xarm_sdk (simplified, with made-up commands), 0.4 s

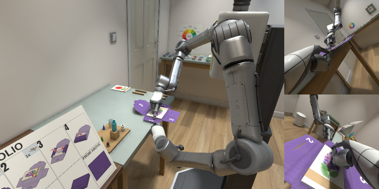R 414 5 794, 0 22 -98, -2 98 22, 0, tips 27 86 102, 31 120 131, 5 43 70, -11 41 63. L 344 166 756, 37 -50 -78, -46 63 -62, 0, tips 27 -86 101, 31 -117 132, 5 -43 69, -10 -41 63. Base. Camera 61 962 1398, 39 -82 -41, -90 -43 1
right.set_servo_cartesian([413.7, 4.5, 794.2, 167.3, 0.0, -178.6])
right.set_gripper_position(0)
right.move_thumb(27.3, 85.8, 101.6)
right.move_index(30.8, 119.8, 130.8)
right.move_middle(5.2, 43.3, 70.2)
right.move_ring(-10.6, 40.7, 63.0)
left.set_servo_cartesian([344.5, 165.9, 756.2, -141.6, -0.1, -143.9])
left.set_gripper_position(0)
left.move_thumb(27.5, -86.3, 101.0)
left.move_index(30.7, -117.0, 131.6)
left.move_middle(5.2, -43.1, 69.4)
left.move_ring(-10.2, -40.5, 63.2)
base.move(0.0, 0.0, 0.0)

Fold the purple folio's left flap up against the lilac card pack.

right.set_servo_cartesian([413.2, 4.5, 792.1, 168.1, 0.2, -178.7])
right.move_thumb(27.5, 85.0, 102.6)
right.move_index(31.0, 117.6, 131.7)
right.move_middle(5.4, 43.2, 68.9)
right.move_ring(-10.7, 40.7, 63.0)
left.set_servo_cartesian([353.3, 158.5, 774.5, -141.7, -0.1, -143.8])
left.move_thumb(27.7, -86.3, 102.3)
left.move_index(30.9, -119.7, 131.0)
left.move_middle(5.4, -44.0, 69.2)
left.move_ring(-10.2, -40.6, 63.1)
base.move(-0.1, 0.0, 0.0)
